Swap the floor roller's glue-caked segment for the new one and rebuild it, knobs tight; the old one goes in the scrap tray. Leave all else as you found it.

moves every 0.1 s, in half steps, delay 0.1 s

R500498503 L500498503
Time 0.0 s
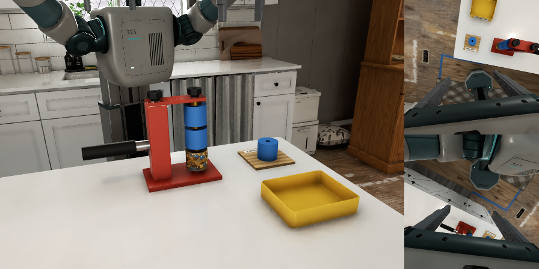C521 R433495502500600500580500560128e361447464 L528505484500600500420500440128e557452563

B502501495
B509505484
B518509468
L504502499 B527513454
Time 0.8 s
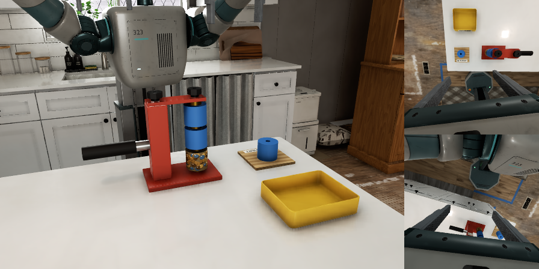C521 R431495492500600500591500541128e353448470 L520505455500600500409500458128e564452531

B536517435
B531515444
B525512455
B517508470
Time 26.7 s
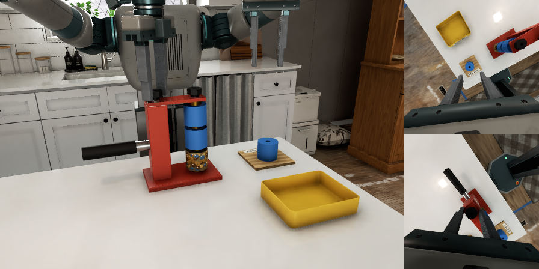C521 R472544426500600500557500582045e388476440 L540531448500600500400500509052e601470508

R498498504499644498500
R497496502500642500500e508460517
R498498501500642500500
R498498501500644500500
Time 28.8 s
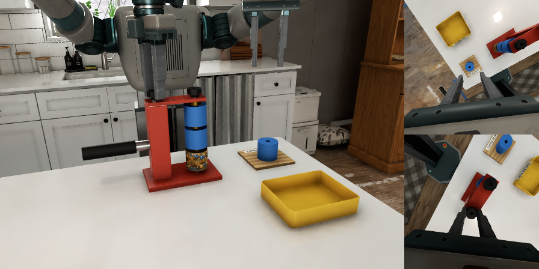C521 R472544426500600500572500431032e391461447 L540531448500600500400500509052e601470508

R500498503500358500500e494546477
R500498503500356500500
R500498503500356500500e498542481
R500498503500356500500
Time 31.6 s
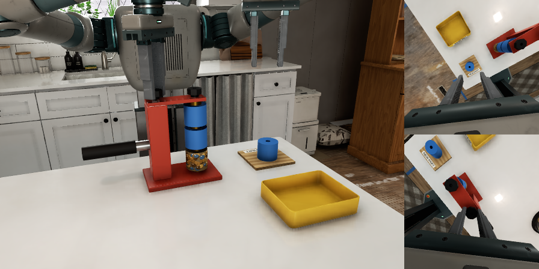C521 R472544426500600500456500410032e390494435 L540531448500600500400500509052e601470508

R498498504500520500500
R498498501498556501500
R498498501498594501500e498482504
R498498501499622498500
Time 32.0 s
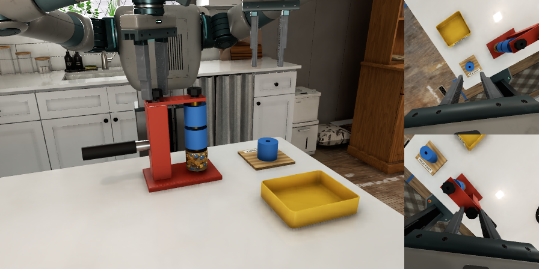C521 R472544426500600500440500420045e390494435 L540531448500600500400500509052e601470508

R497498502499634498500
R497498502499638498500e497478505
R497498502500640500500
R498498501500640500500
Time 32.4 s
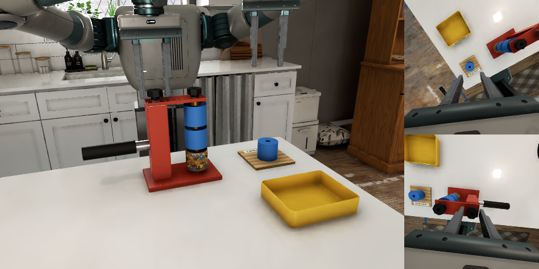C521 R472544426500600500401500484045e389490436 L540531448500600500400500509052e601470508

R498498501500638500500e498476507
R500498503500638500500
R497498502500638500500
R498498504500638500500e499472508
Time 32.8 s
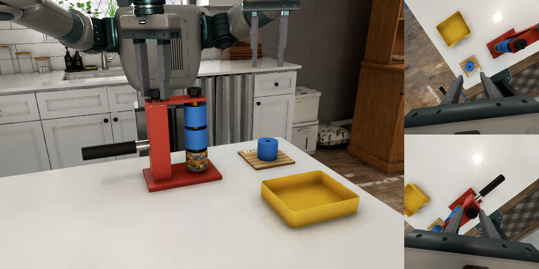C521 R472544426500600500420500560045e389486437 L540531448500600500400500509052e601470508

R497498502500638500500
R497498502500638500500
R497498502500640500500e502472509
R498498501499640498500
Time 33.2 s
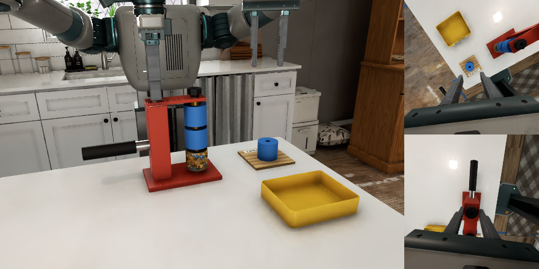C521 R472544427500600500488500599045e388481439 L540531448500600500400500509052e601470508

R498498501500638500500
R500498503500638500500e504468512
R498498504500638500500
R497498502500638500500
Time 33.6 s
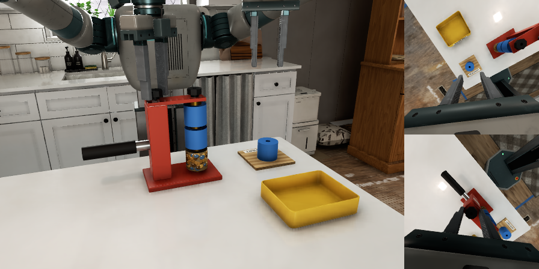C521 R472544426500600500564500577045e388476440 L540531448500600500400500509052e601470508

R497498502500638500500e506468513
R497498502500640500500
R498498501499636498500e508462517
R498498501499616498500
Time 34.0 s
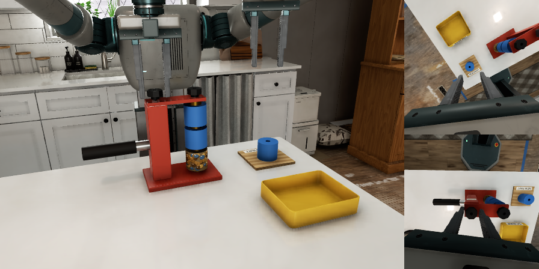C521 R472544427500600500600500507045e389469443 L540531448500600500400500509052e601470508

R498498501500590500500
R497498502500556500500
hold
hold
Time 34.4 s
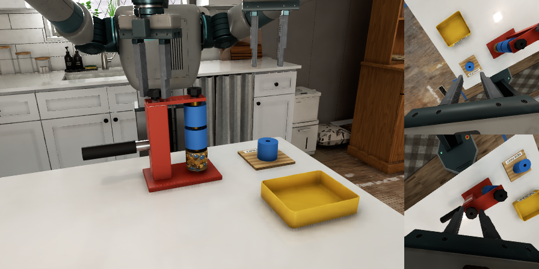C521 R472544426500600500591500458045e390465445 L540531448500600500400500509052e601470508

hold
hold
R500498503500494500460
R500498503500480500460
R500498503500442500460e501518492
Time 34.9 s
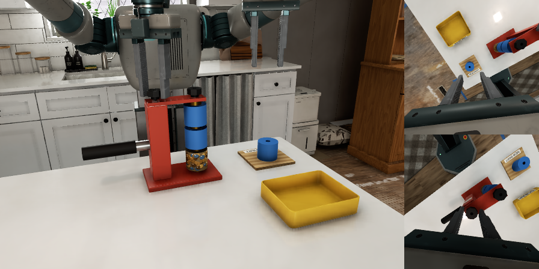C521 R472544427500600500590500457045e390464445 L540531448500600500400500509052e601470508

R498498501500404500490
R498498501500376500490
R498498501500364500490e495542481
R498498501500360500500
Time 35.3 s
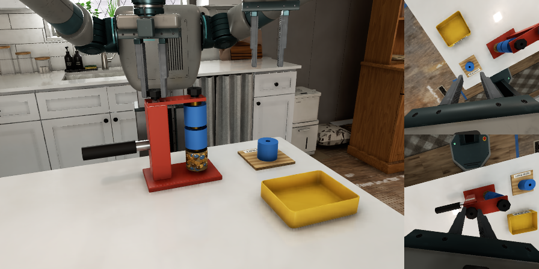C521 R472543427500600500600500501033e389468444 L540531448500600500400500509052e601470508

R500498503500360500500e499538483
R500498503500360500500
R500498503500360500500e502536486
R500498503500360500500
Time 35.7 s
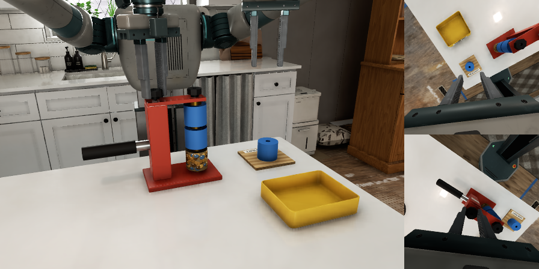C521 R472543427500600500568500573032e388474441 L540531448500600499400500509052e601470508

R500498503500360500500
R500498503500360500500e503534488
R501498504500358500500
R501498504500358500500
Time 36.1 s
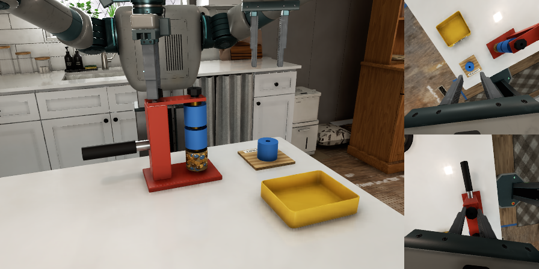C521 R472543426500600500493500600033e388480439 L540531448500600500400500509052e601470508

R501498504501360502500e507532489
R501498504501360502500
R501498504500360500500
R501498504500358500500e508528491
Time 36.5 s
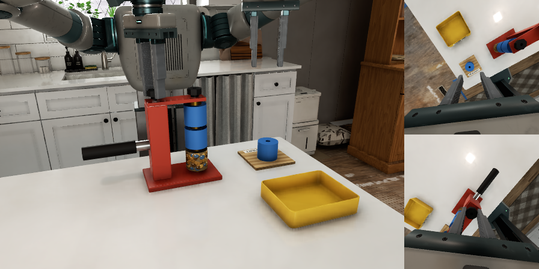C521 R472543426500600500422500563033e388485437 L540531448500600500400500509052e601470508

R501498504500362500500
R499498506500382500500
R499496506498408501500
R498494504498444501500
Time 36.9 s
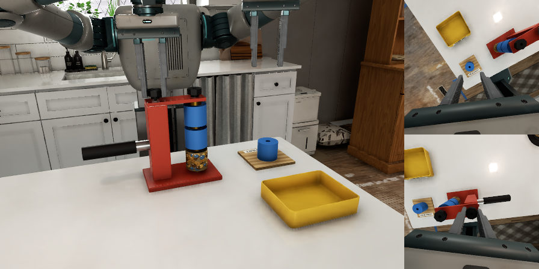C521 R472543426500600500401500489032e388490436 L540531448500600500400500509052e601470508

R498494504500472500500
hold
R498496504
hold
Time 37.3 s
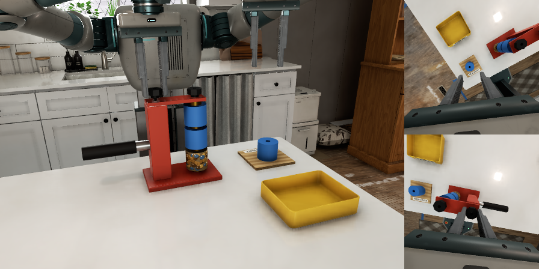C521 R472543426500600499406500465032e389491436 L540531448500600500400500509052e601470508

hold
R498470507501506502500 L472500494
R493446503501514502500e502466509 L445502485
R471436482500534500500e484460512 L409504476
